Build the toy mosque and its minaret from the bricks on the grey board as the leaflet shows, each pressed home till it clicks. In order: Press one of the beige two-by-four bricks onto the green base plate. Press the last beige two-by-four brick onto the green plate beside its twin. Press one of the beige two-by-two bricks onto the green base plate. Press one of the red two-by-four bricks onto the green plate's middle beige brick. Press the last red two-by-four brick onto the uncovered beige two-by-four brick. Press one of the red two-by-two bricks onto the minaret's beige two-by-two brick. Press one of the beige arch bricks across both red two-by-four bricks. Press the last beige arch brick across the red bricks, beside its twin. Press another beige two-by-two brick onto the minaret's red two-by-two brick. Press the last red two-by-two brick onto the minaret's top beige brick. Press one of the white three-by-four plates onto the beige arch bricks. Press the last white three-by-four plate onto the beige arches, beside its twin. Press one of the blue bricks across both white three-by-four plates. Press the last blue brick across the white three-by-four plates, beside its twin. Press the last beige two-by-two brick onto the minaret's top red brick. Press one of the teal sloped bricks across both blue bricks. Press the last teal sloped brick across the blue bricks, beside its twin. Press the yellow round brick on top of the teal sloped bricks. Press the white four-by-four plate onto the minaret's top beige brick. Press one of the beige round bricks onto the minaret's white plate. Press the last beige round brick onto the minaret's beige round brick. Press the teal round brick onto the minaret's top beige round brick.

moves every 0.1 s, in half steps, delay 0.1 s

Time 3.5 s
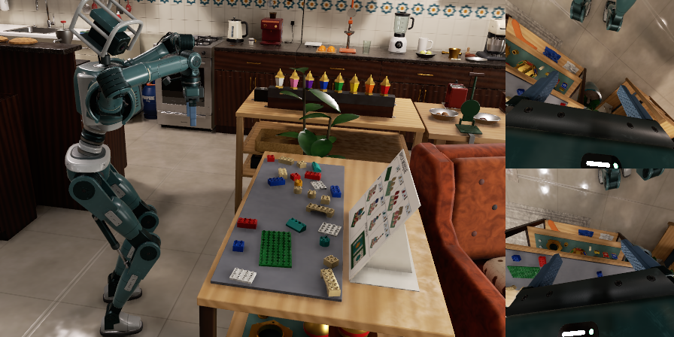C523 R449631666499600500478499597110e397585614 L435627750500600500477500597110e411585820

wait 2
R500502497500504500500
R502502491503508500500
R504504487504512498500e491510492
R505508483506516500500e488512489
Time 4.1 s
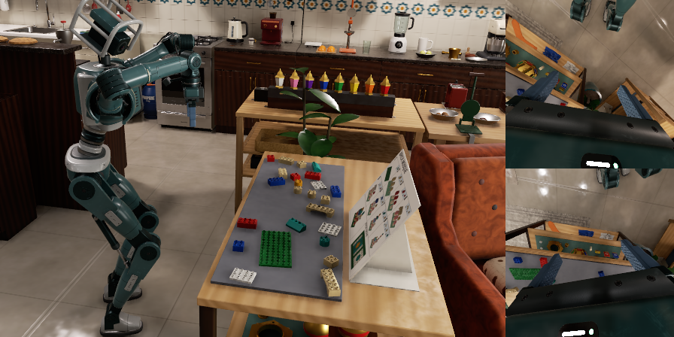C523 R449632665499600502481498598110e397586613 L435627750500600500477500597110e411585820

R506512479506522500500e487518488
R506514476508526500500e484524485
R507518474510530501500e484528482
R507522474510532501500e487534482
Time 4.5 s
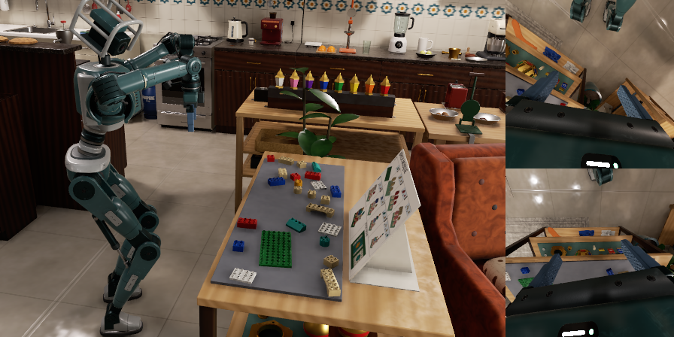C523 R451634661500600507498493600110e394590610 L435627750500600500477500597110e411585820

R507528474511534502500e487540482
R510532477513536504500e488542484
R512536481514538505500e492546485
R512544487514538508500e497552486
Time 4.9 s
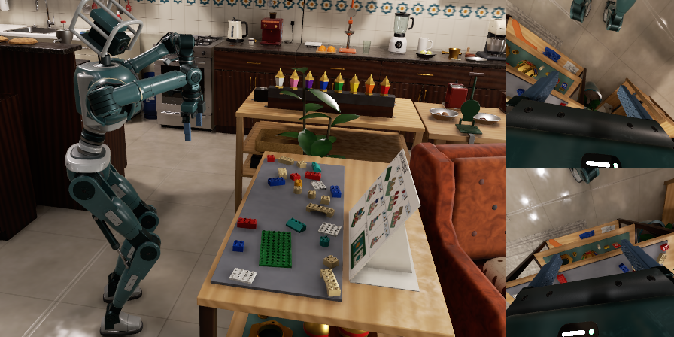C523 R453641656501599516524484596110e391598606 L435627750500600500477500597110e411585820

R513548495516536509500e502556489
R514550502515536511500e510556493
R518550513513534512500e520558496
R519552523512532514500e525556499
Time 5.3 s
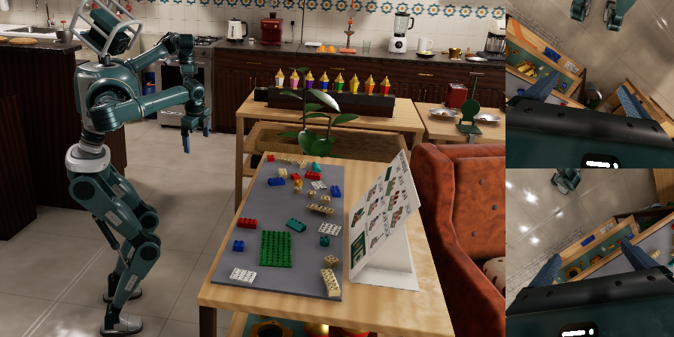C523 R456651655499596527550477583110e391610604 L435627750500600500477500597110e411585820

R520554532512530514500e530554506
R520550540509526514500e534548510 Le499500501
R522548547506524514500e544540514
R525544558503522514500e550536519
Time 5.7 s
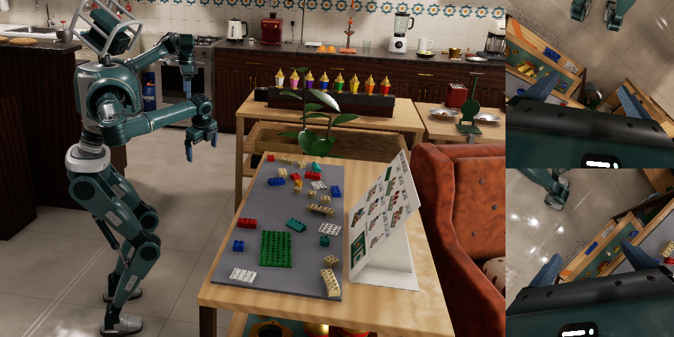C523 R460661662496594535568477569110e397622605 L435627750500600500477500597110e411585820

R522542561499520516500e556528525
R521536557496518513500e556514527
R521530557493514510500e555508529
R518526554490514507500e555500532
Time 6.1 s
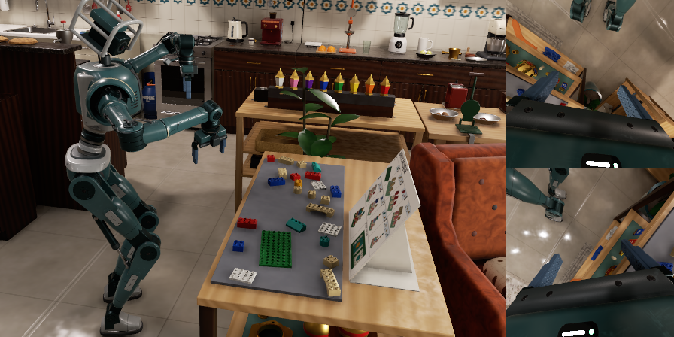C523 R465670675491594534580486559110e409627610 L435627750500600500477500597110e411585820

R518522552486514506500e552492532
R517518543485512502500e548488533
R517514538483512501500e545484534
R517512532483512501500e541474529
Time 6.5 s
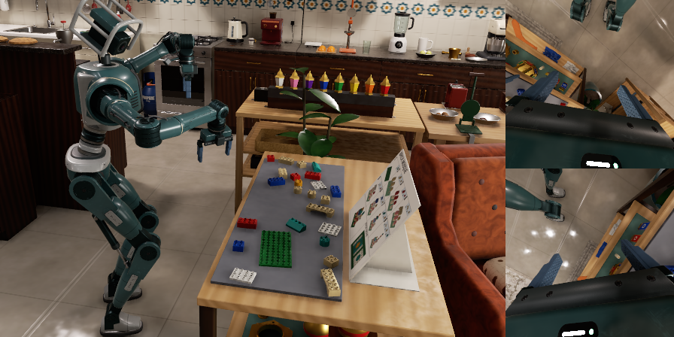C523 R468674686490596525585495552110e420626617 L435627750500600500478500597110e411585820

R518508525483512498500e535470527
R516504518483510495500e531472526
R516502512483510495500e525472526 Le501496499
R517502508486510495500e521474522
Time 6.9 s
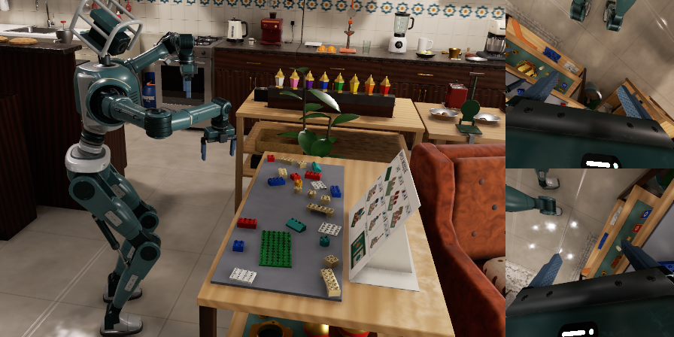C523 R472676691494599513589500545110e428621623 L435627750500600500477500597110e411585820

R516500504487508493500e518474522
R513498501488508495500e513474518
R510496501490506496500e509480511
R508496500493504496500e506482508
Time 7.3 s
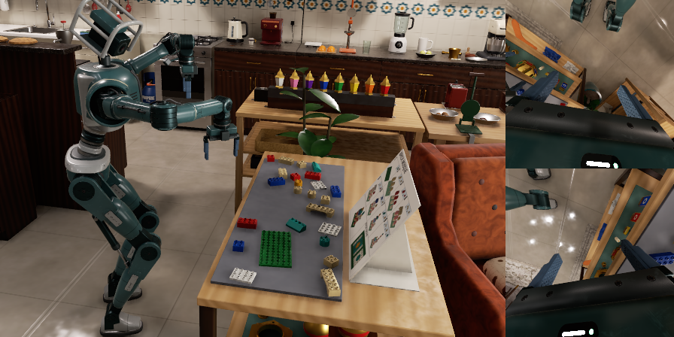C523 R475676691498600503592500539110e432615628 L435627750500600500477500597110e411586820

R504502498494504497500
hold
hold
R500498500
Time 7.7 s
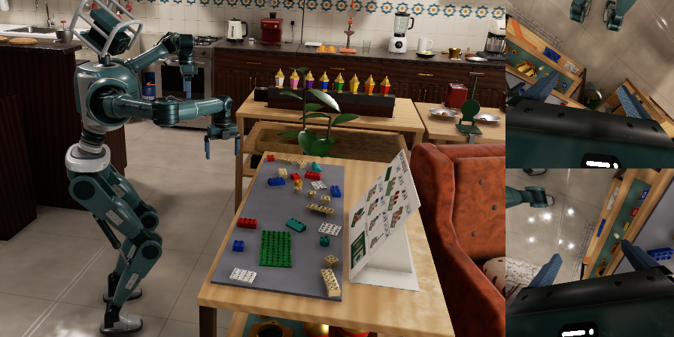C523 R476675691500600500593500537110e433613630 L435627750500600500477500597110e411585820

hold
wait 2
B501496498
B503491495
B504486492
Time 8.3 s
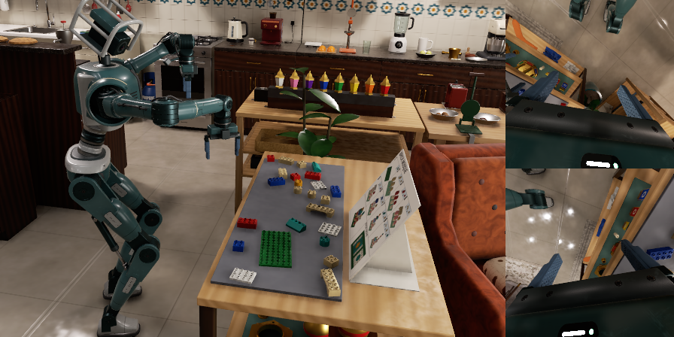C523 R476675690500600500593500537110e433613629 L436627749500600500478500598110e411585819

B505482489
B507478486
B508474484
B509470483
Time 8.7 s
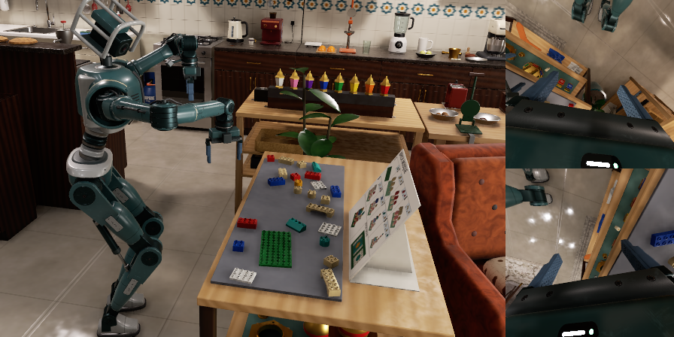C523 R479675678500600500594500533110e434613620 L441627738500600500481500598110e418585811

B509468481
B510465479
B510464478
B511463478
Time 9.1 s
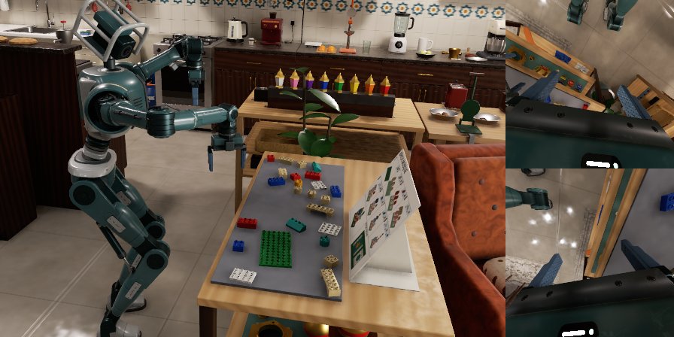C523 R483675657500600500596500528110e434613603 L448627719500600500487500599110e429585794

B511462478
B511462477
B510462477
B510464479
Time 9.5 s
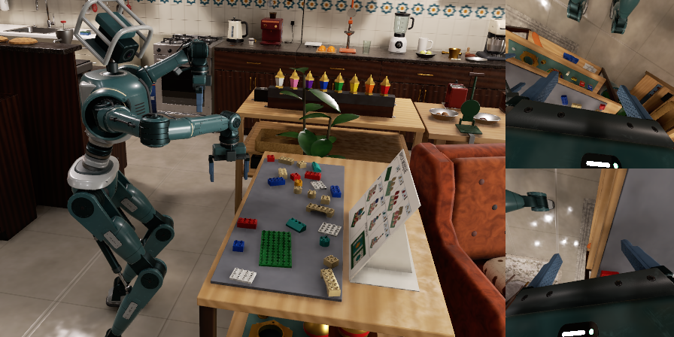C523 R485675633500600500598500521110e433613582 L455627698500600500494500600110e441585774

B510466480
B509469481
B508471482
B507475485
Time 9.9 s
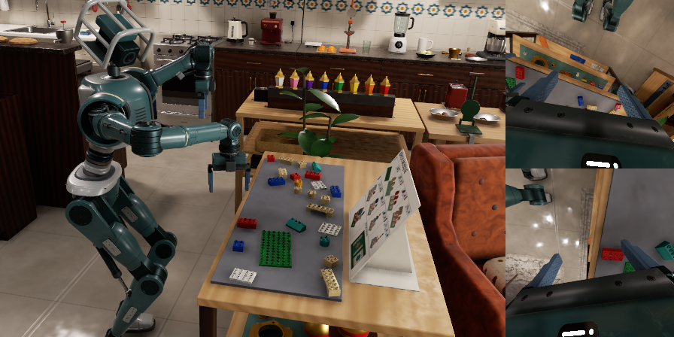C523 R486675612500600500599500515110e431613564 L460627678500600500500500600110e451585754

B507479487
B505483490
B504487493
B502492495
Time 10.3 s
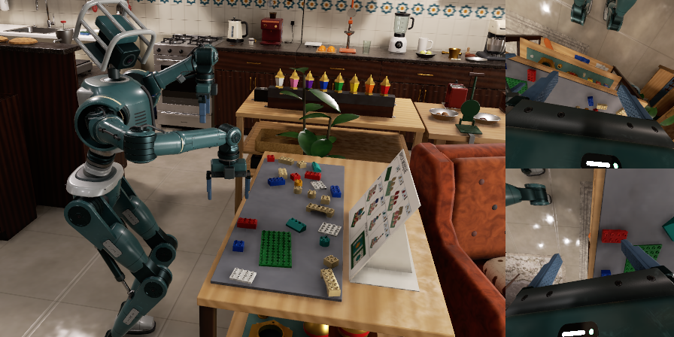C523 R486675599500600500599500512110e429613552 L462627666500600500503500600110e456585742

hold
B502497498
B506493496
B510487492
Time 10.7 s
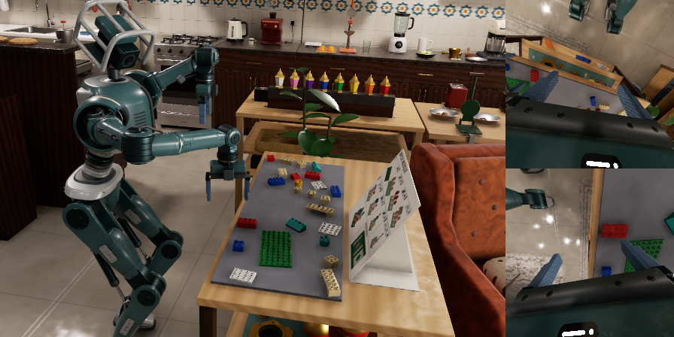C523 R486675597500600500599500511110e428613549 L462627664500600500504500600110e457585738

B514482488
B517477484
B520473482
B522470480
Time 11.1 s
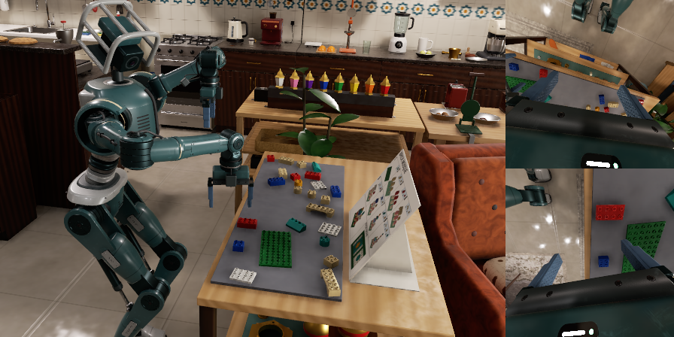C523 R489675584500600500600500507110e429613540 L468627652500600500508500600110e465585728

B524467477
B525465476
B527463475
B528462475
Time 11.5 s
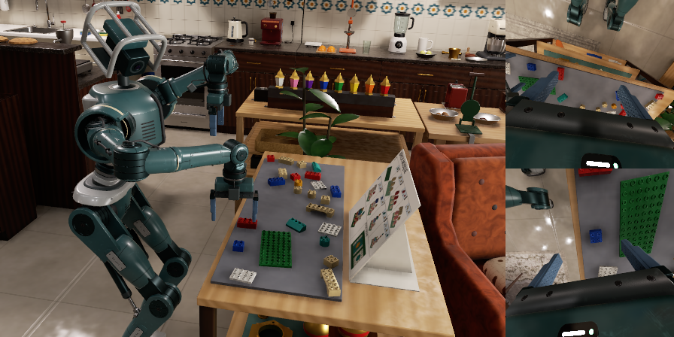C523 R493675561500600500600500500110e430613522 L476627630500600500515500599110e478585708

B528462475
B526463475
B525465476
B523467478
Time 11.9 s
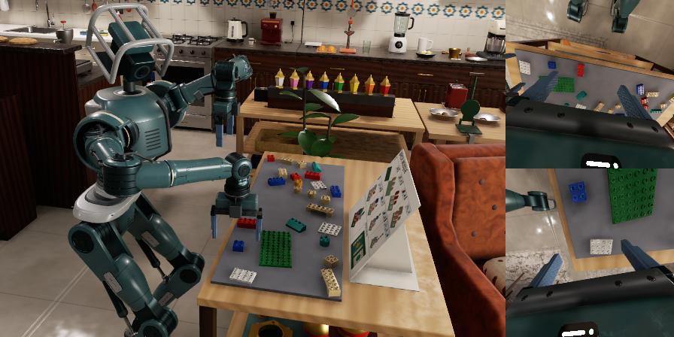C523 R495675535500600500600500493110e429613501 L484627606500600500522500597110e491585683

B521471481
B519475483
B516479485
B512483488
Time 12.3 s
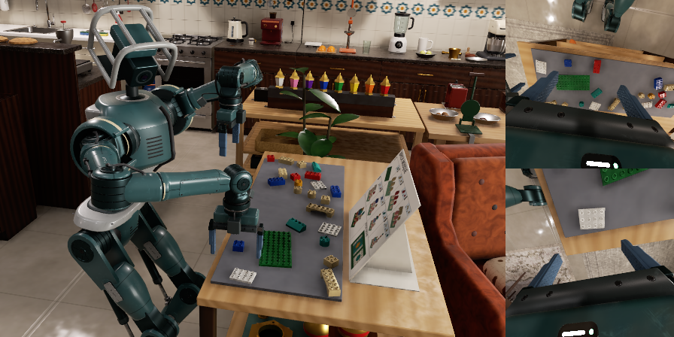C523 R495675516500600500599500487110e428613485 L488627587500600500528500596110e500585662

B509488492
hold
hold
hold
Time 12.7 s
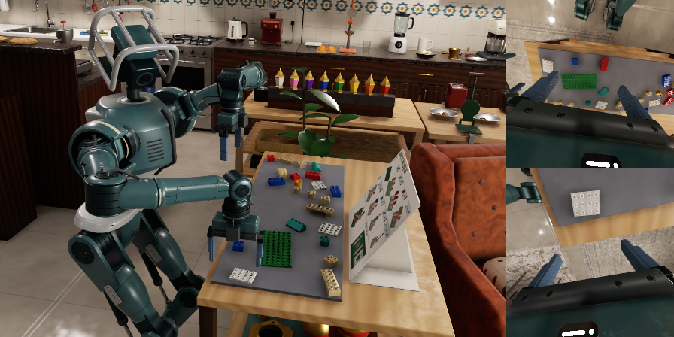C523 R495676510500600500599500485110e427613478 L490627581500600500530500595110e504585654

hold
hold
hold
hold
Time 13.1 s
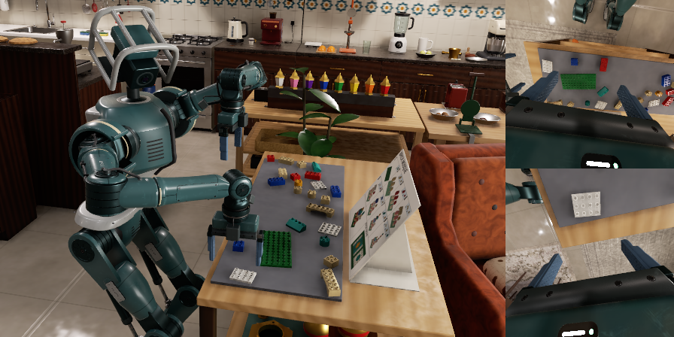C523 R495675510500600500599500485110e427613479 L489627581500600500530500596110e504585654

L511502532500492500462
L524504568500484500500
L534508593500478500500
L538512603500474500500
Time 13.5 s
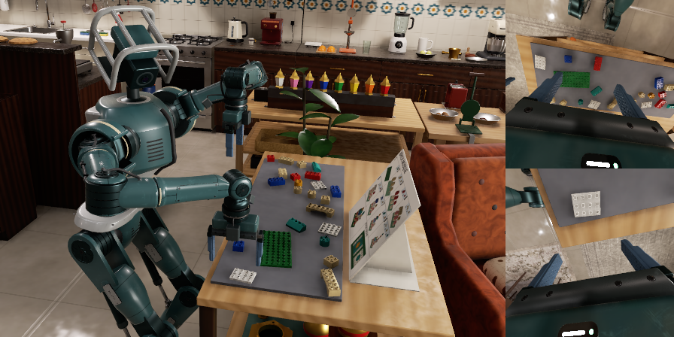C523 R495675510500600500599500485110e427613478 L493627590500600500522500597091e504586661

L538516606500472500500e488520611
L538518606501472501500e480522607
L537518607501474501500e475528604
L537520607503474500500
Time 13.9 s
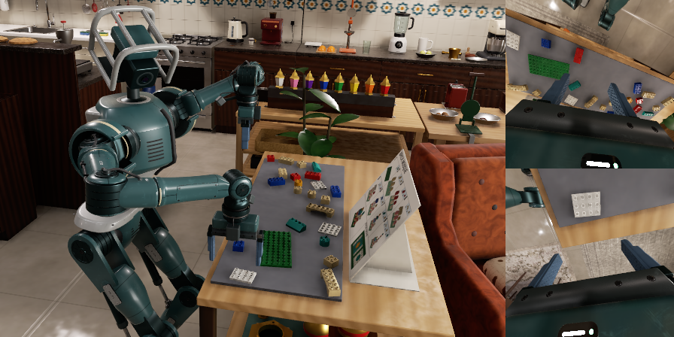C523 R495675510500600500599500485110e427613478 L501631613500600499502501600072e502591684

L537520605501474499500
L538520603501474499500
L538522606500474500500
L537524605501474501500
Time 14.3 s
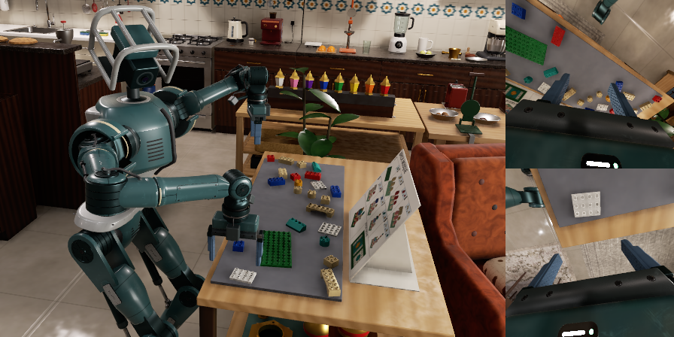C523 R495675510500600500599500485110e427613478 L509635636500600500483501598072e495599705

L540526605501472501500e445534566
L540526605503472500500e444530557
L538526603501474499500
L538528603501474499500
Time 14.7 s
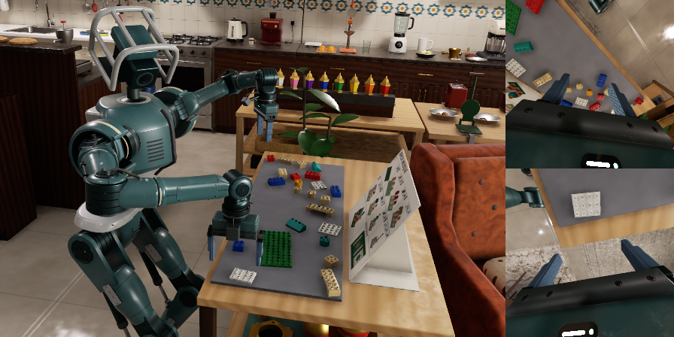C523 R495675510500600500599500485110e427613478 L518641659500600500463500593072e483607720

L538530603500476500500
L538530603500474500500
L538532603501474499500
L537532602501474499500
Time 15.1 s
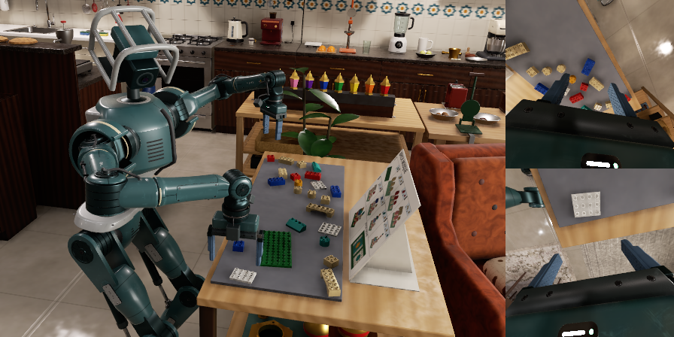C523 R495675510500600500599500485110e427613478 L526648681500600499446500584072e472615728

L537536602501474499500
L538538600501474499500
L537540599501476499500
L537544599501476501500
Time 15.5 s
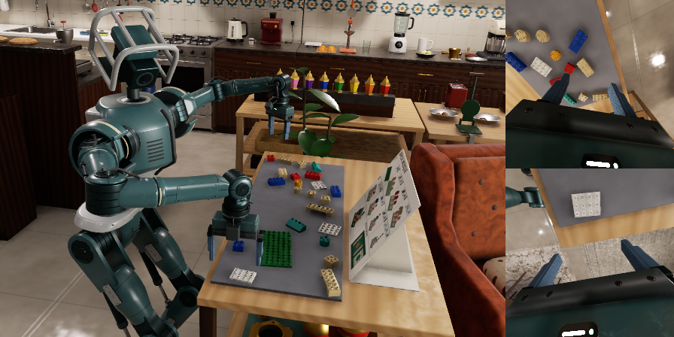C523 R495675510500600500599500485110e427613478 L533655703500600499431500572072e466618731

L537548596501476501500
L538554595501476499500
L535558589501478499500
L533564585501478499500
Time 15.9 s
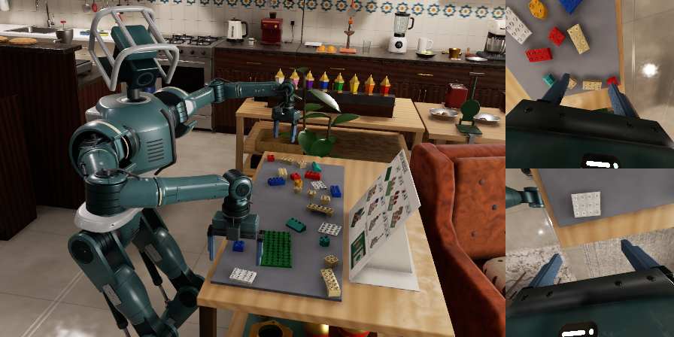C523 R495675510500600500599500485110e427613478 L541666724499600500419500559072e466619731

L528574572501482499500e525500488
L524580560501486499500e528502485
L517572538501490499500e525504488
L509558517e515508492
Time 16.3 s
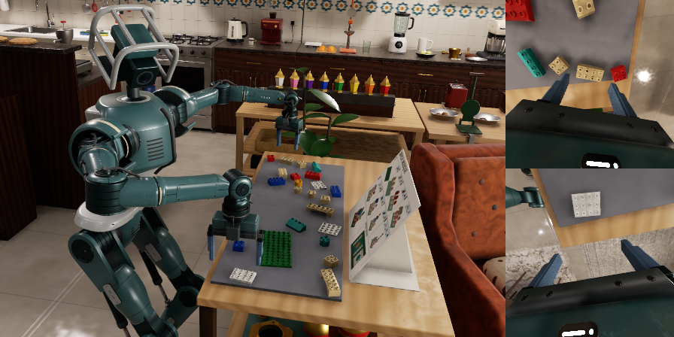C523 R495675510500600500599500485110e427612478 L546682739499600500412499548072e471620729

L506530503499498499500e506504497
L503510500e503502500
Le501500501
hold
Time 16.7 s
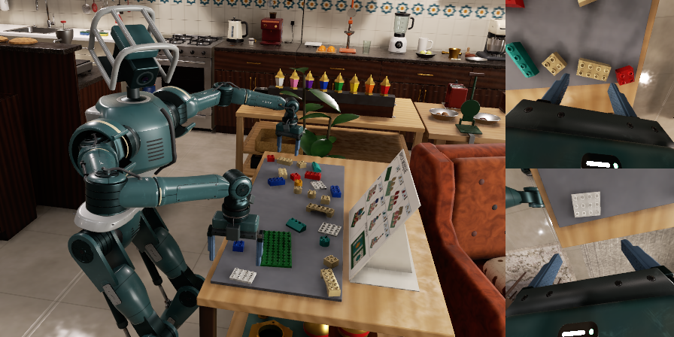C523 R495675510500600500599500485110e427613478 L547688740500600500411500546072e474621728

hold
hold
hold
L478498477500498500506
L454498455500494500500
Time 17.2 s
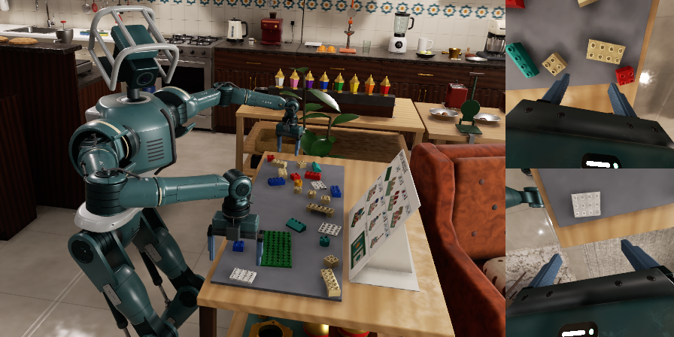C523 R495675510500600500599500485110e427613478 L547688740500600500411500546074e474621728

L450502454501492499500
L459508462500494500500
L476508478
hold
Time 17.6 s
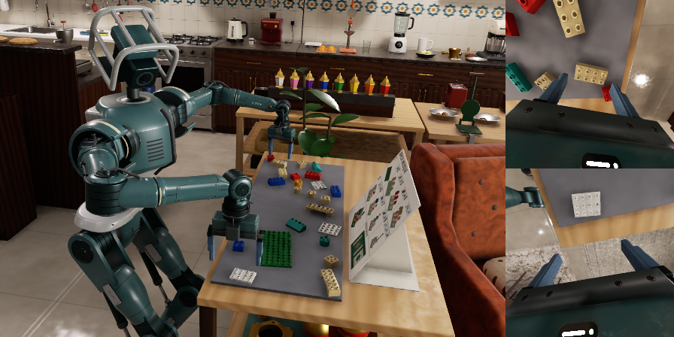C523 R495675510500600500599500485110e427613478 L537689731500600500410500543078e463621733

hold
hold
L501520499
L501536499
L501540499
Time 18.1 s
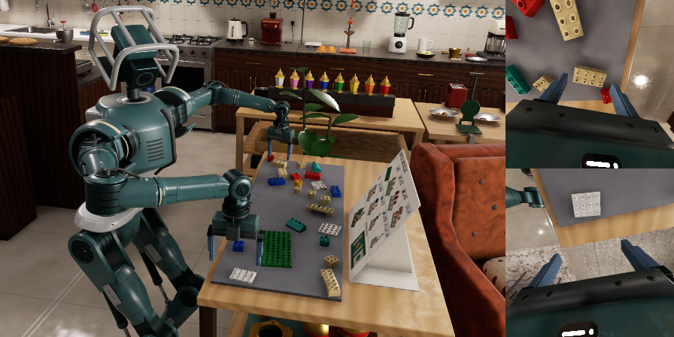C523 R495675510500600500599500485110e427613478 L537690731500600500410500543078e463621733

L500532500
L500518500
hold
hold
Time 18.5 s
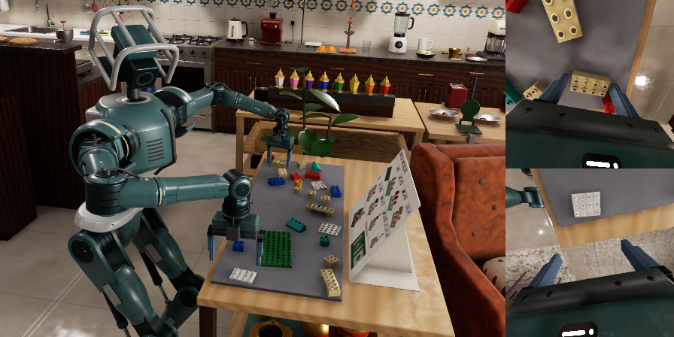C523 R495675510500600500599500485110e427613478 L537697730500600500410500543078e465622732

L500500500500500500474
hold
hold
hold
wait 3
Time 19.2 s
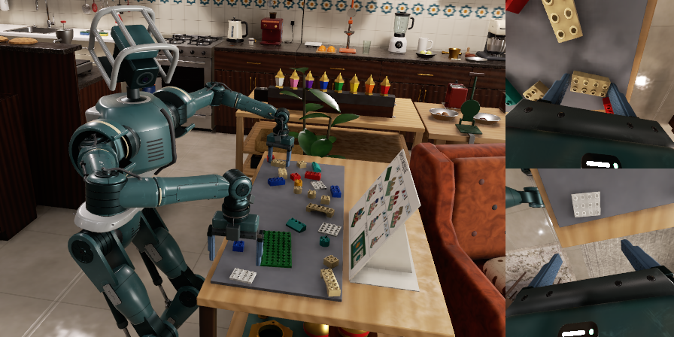C523 R495675510500600500599500485110e427613478 L537697730500600500410500543066e465622732

hold
L500494497
L499472486500498500500
L499448469
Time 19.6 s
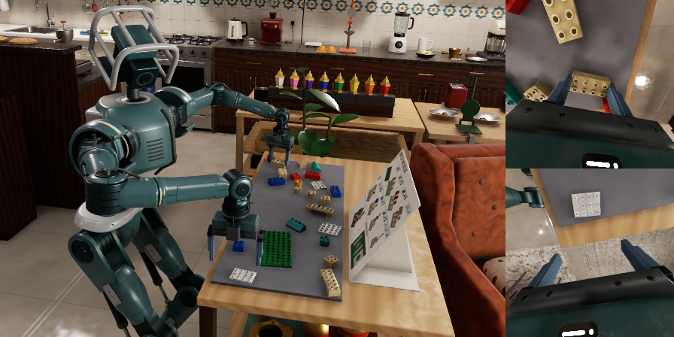C523 R495675510500600500599500485110e427613478 L537696730500600500409500542062e464622732

L496446436500496500500
L493460407500492500500
L493472390500492500500
L494478388500492500500
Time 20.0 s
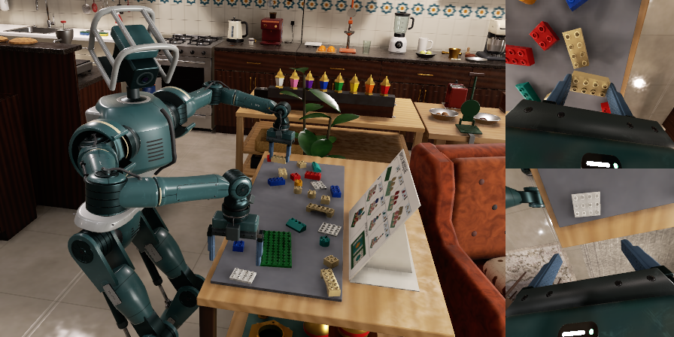C523 R495675510500600500599500485110e427613478 L536686715500600500408500539062e463621733

L493484387499492501500
L493486387499492501500
Re499500501 L494490388499492501500e543488477
L494492388499492499500e550484472
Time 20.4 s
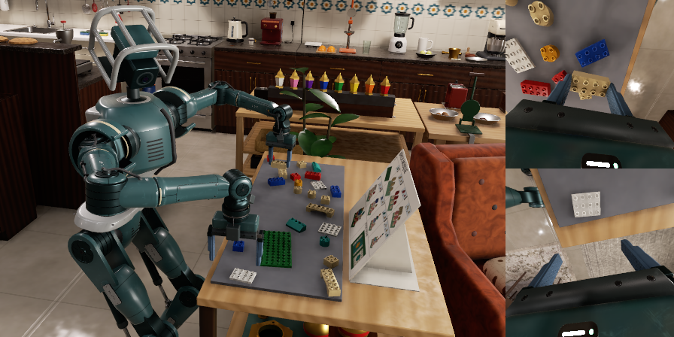C523 R495675510500600500599500485110e427613478 L535683690500600500406500533062e469621730

L494490388499492499500
L491496386499492501500
L493498387499492501500
L493498387500492500500
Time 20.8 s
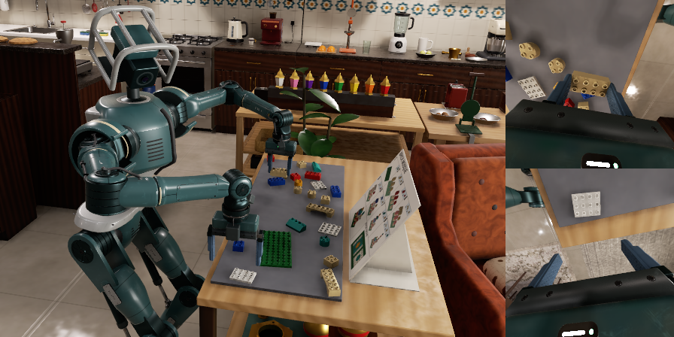C523 R495675510500600500599500485110e427613479 L533681666500600500404500528062e481618723

L493498387500492500500
L493498387499492499500e562486429
L494500388499492499500
L495502390500492500500
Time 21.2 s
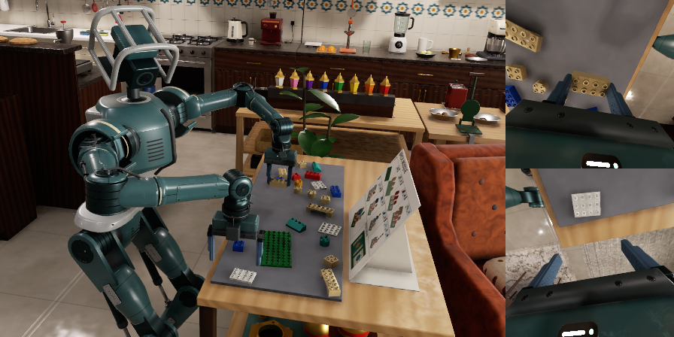C523 R495675510500600500599500485110e427613479 L532681642500600501402500522062e495616709

L494506388499492501500
L493506387497492500500
L493506387499492499500
L493508390500494500500
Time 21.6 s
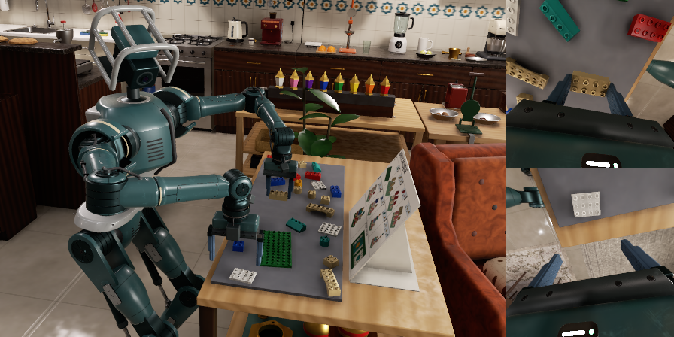C523 R495675510500600500599500485110e427613479 L530682617500600500401500516062e506616691

L494512388500494500500e526504398
L494516388499492499500e518504395
L494522394499492499500
L495526403499494499500
